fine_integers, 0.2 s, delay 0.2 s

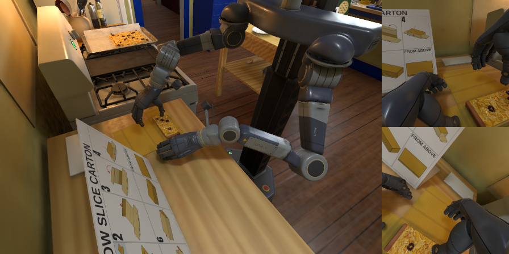R 550 -106 974, -9 0 -100, 100 -1 -9, 72, tips 16 3 124, 21 90 125, 4 90 126, -13 90 122, -28 93 108. L 540 18 924, 19 -61 -77, -97 1 -25, 69, tips 18 -5 124, 21 -89 126, 4 -90 125, -12 -90 122, -27 -88 110. Base. Camera 756 466 1499, -41 -59 -69, -83 55 2
55028,-10597,97363,-21861,-21697,975,7186,1552,327,12438,2094,8993,12538,402,9034,12554,-1270,9048,12187,-2770,9274,10796,54047,1763,92445,18285,-20062,8841,6919,1830,-534,12398,2096,-8949,12557,410,-8956,12532,-1234,-8993,12160,-2678,-8773,10955,0,0,0

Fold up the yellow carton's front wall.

55096,-10655,97309,-21854,-21686,981,7224,1560,336,12440,2094,9093,12538,402,8934,12554,-1266,9064,12186,-2761,9286,10800,54121,1531,91880,18406,-20076,8884,7201,698,-224,12350,2092,-8966,12555,413,-8951,12534,-1240,-9026,12162,-2747,-9117,10873,-20,-14,0
